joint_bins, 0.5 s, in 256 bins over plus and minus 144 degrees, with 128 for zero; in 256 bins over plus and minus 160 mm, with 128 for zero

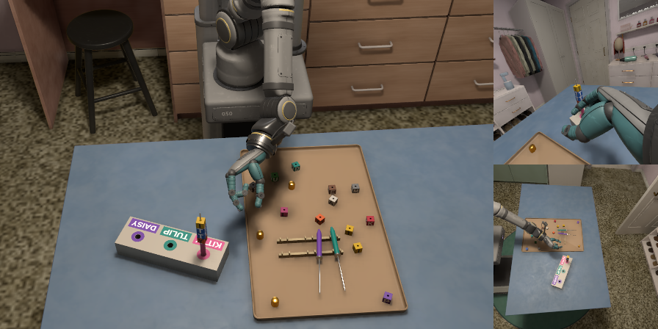R joints -31 26 -25 115 67 -34 33, 608 -21 975, 85 13 -52, 19 -98 6, 13, tips 12 21 104, 13 58 105, 5 36 62. Torso joints 516. Base. Camera 1356 -87 1852, -70 6 -71, 8 100 0

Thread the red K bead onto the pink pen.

133 126 134 132 101 132 141 41 128 128 128 128 128 128 128 128 128 128 128 128 128
